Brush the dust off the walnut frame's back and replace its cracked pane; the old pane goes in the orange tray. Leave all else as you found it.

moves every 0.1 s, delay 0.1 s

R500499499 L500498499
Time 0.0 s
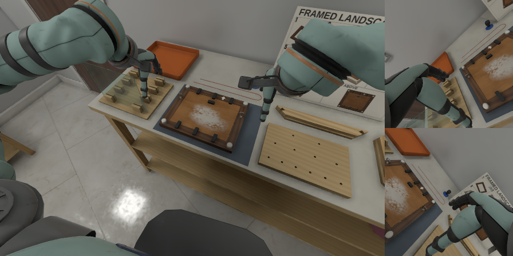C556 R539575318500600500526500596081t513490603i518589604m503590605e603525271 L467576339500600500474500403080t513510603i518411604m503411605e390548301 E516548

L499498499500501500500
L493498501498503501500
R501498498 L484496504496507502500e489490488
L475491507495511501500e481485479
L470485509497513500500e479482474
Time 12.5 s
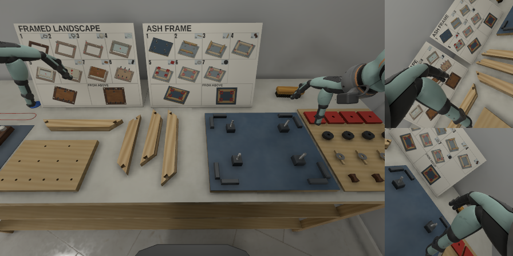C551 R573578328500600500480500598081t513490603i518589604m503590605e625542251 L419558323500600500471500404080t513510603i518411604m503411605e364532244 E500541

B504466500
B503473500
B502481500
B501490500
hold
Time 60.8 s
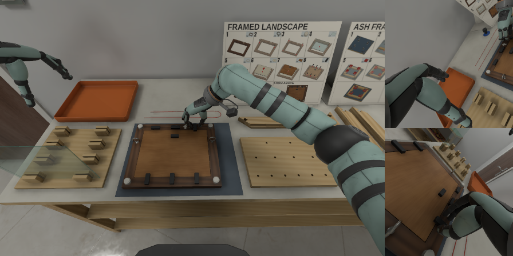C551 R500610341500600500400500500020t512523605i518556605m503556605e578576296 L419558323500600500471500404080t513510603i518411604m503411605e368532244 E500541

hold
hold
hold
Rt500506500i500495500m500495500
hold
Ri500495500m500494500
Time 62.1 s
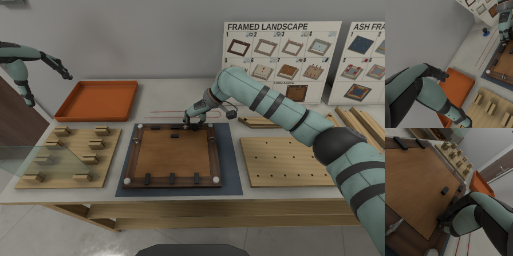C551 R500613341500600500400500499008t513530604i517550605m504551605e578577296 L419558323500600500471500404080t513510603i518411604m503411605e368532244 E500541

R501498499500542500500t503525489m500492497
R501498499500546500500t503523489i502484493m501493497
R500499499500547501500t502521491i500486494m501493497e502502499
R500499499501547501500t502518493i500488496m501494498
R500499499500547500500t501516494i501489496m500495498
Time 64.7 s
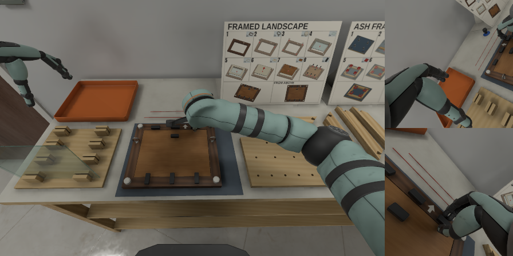C551 R500612341501600500501500600018t512524604i518555605m503556605e572578297 L419558323500600500471500404080t513510603i518411604m503411605e368532244 E500541

R501491499
R501485499
R500481499t500499500
R500480499
R501483498
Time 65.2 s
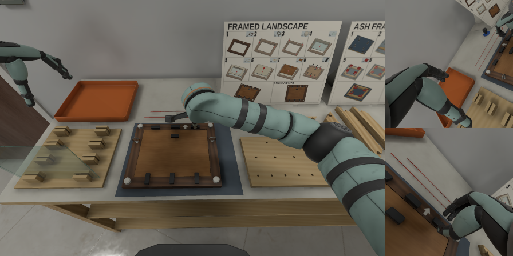C551 R500607342501600500501500600020t512524604i518556605m503556605e571575298 L419558323500600500471500404080t513510603i518411604m503411605e368532244 E500541

R501488499
R501494499
hold
hold
R493500495t501502500i500498500m500498500
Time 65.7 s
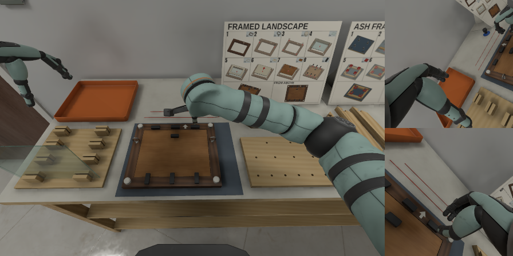C551 R500602341501600500501500600020t512523604i518556605m503556605e571572299 L419558323500600500471500404080t513510603i518411604m503411605e368532244 E500541

R484503490499499501500t501506499i499497499m500498499
R472505483t500501500i500499500m500499500
R465508479499499500500t501507498i500496499m500497499
R470512481499499500500t500498501i500500501m500500501
R479516486t500504499i500498499m500499499
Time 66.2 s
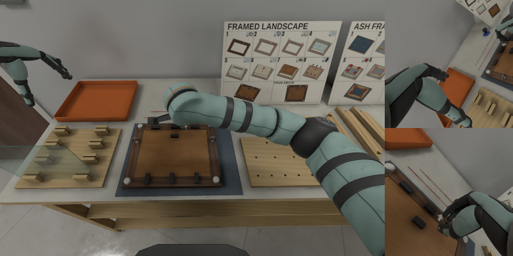C551 R489605335500600499500501600014t513527604i518553605m503554605e562574300 L419558323500600500471500404080t513510603i518411604m503411605e368532244 E500541

R490516492t500497501i500502500m500501500
R498514496i500502500
R501507498i500502501m500501501
hold
Rt500498501
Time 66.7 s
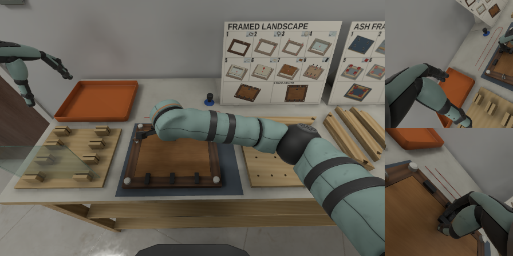C551 R483613332500600498499502600015t513526604i518553605m503553605e557578299 L419558323500600500471500404080t513510603i518411604m503411605e368532244 E500541

Rt500499500
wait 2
R502500499i500501501
Rm500501500
R501500499
Ri500502500
hold
Rt500502500i500498500m500497500
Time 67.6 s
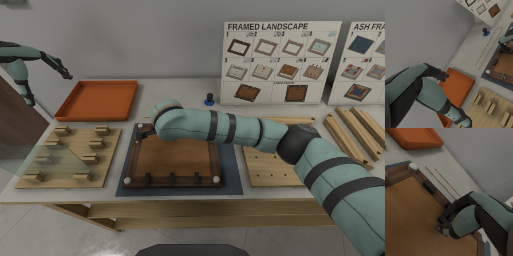C551 R483613332500600498499502600016t513525604i518553605m503554605e557578299 L419558323500600500471500404080t513510603i518411604m503411605e368532245 E500541

R501500500t500504500i500496500m500495500
Rt500504500
Rt500504500i500496500m500496500
R501500499t500508498i500495499m500498499
Rt502523490i499486494m501493496
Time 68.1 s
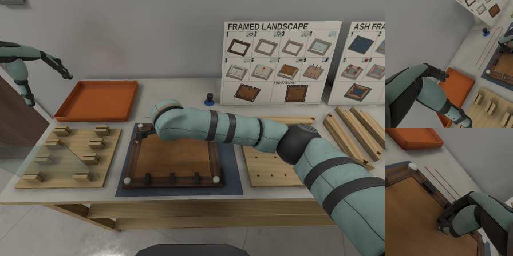C551 R483613332500600498499502600009t513528605i518549605m503550605e557578299 L419558323500600500471500404080t513510603i518411604m503411605e368532245 E500541

Rt505535480i499478488m501489494
Rt505532482i499480489
Rt505532482i499479489m500489495
Rt504531483i500479490
R502499497t504530484i499480490
R502499496t504528486i499482492m501490496
R501497496501500500500t503525488i500483493m501491496
R501495496503499500500t503523489i498485493
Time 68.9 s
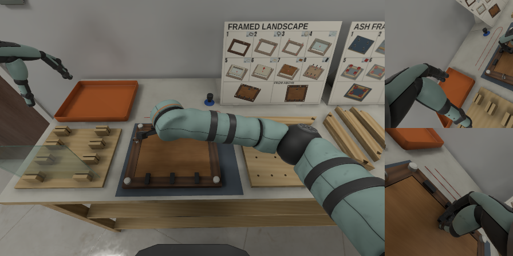C551 R483613332500600498499502600006t513530604i518548605m504549605e557578298 L419558323500600500471500404080t513510603i518411604m503411605e368532244 E500541

R500494496504499500500t502521491i496486494m499492496
R501493496504500500500t501519492i497487494
Rt502518493
R501497498m501492497
Rt502519492i499486494
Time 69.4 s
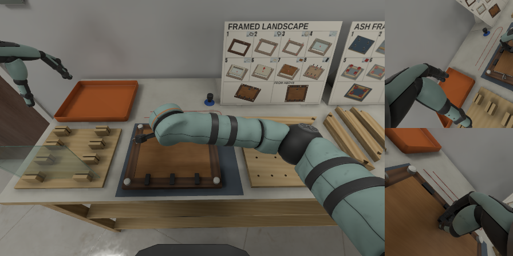C551 R483611331500600504498496600007t513530604i518549605m503549605e558578298 L419558323500600500471500404080t513510603i518411604m503411605e368532244 E500541

Rt503521491i499485494m501492496
Rt503522490i499484493m500491496
R501495498502500501500t503523490
R501492499504500501500
R501493503503500500500m501491496
R501494509m501492496
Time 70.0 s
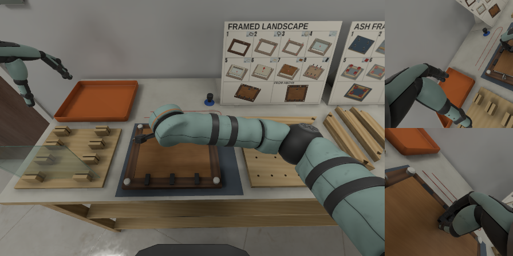C551 R483610331499600507498493600007t513530604i517548605m503549605e558577298 L419558323500600500471500404080t513510603i518411604m503411605e368532244 E500541

R501489511t503523490i500486494
R501482509t503522491i500487495m501493497
R503473504t502521491m501494497
R507469500i498488495
R523476497t502520492
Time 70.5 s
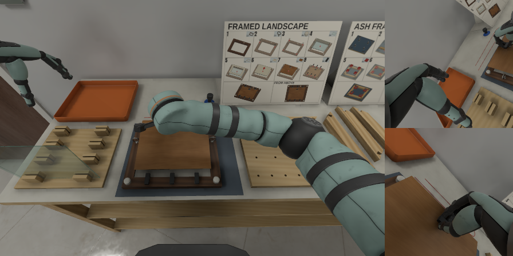C551 R483602335500600508498492600007t513529604i519548605m504549605e558573300 L419558323500600500471500404080t513510603i518411604m503411605e368532244 E500541

R541488497499500500500t502519492i498489495
R550496497498500500500
R552500497497500500500i500488495
R551501497t502521491i500486494
R549501496498501499500t502523490i500485494m500493497
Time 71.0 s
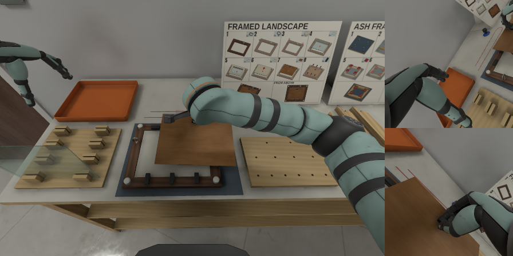C551 R503597334499600506498494600007t514529604i517548605m504548604e577571298 L419558323500600500470500404080t513510603i518411604m503411605e368532244 E500541

R546502495498501499500
R543503495
R541503495499500500500i497487494
R540503495498500500500t502522491i497488495
R539504495t503521492i497489495m500493497
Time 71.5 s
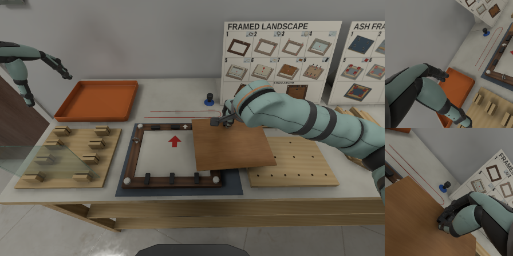C551 R527598333499600504499496600007t513529604i519547605m504549605e599572287 L419558323500600500471500404080t513510603i518411604m503411605e368532244 E500541

R538504495t503520492e528502474
R538503495m500494497
R538503494t502519492
R538503495499500499500
R538503495
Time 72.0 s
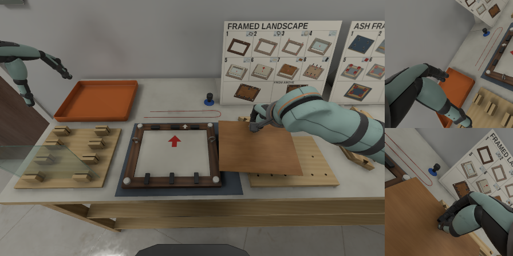C551 R548601330499600503499497600007t514529604i516548605m503548604e615571272 L419558323500600500471500404080t513510603i518411604m503411605e367532244 E500541

R538503495499501500500t501521491i500487494
R536504495499501500500
R530503495t501522490i500486494
R522501496t502524490i501485494m501494498
R512500498t502524489i501484493m501493497
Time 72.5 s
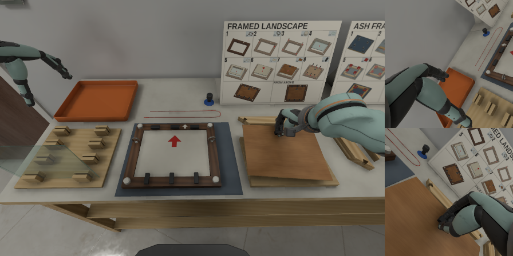C551 R568603328499600501499499600006t513529604i516548605m503548604e626564256 L419558323500600500471500404080t513510603i518411604m503411605e367532244 E500541

Rt502525489
Rt502523489i498486494
Rt502522490i497487494
Rt502521491i497488495m499493497
hold
